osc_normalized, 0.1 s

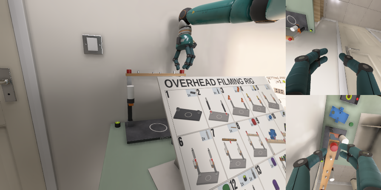R 412 -602 314, -1 8 -100, -95 30 4, 31, tips 0 -25 146, 12 23 147, -12 23 146. L 576 -2 532, 38 -18 -91, 42 91 0, 28, tips 0 23 145, 12 -22 147, -12 -22 147. Base. Head -46 11. Camera 170 -67 268, 69 -71 -18, -72 -70 0

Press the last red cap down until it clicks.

[-0.053, 0.018, 0.007, 0.000, 0.000, 0.000, 0.51, 0.000, 0.000, 0.000, 0.000, 0.000, 0.000, 0.000, 0.000, 0.000, 0.000, 0.000, 0.000, 0.000, 0.000, 0.000, 0.56, 0.000, 0.000, 0.000, 0.000, 0.000, 0.000, 0.000, 0.000, 0.000, 0.000, 0.000, 0.000, 0.000, 0.000]
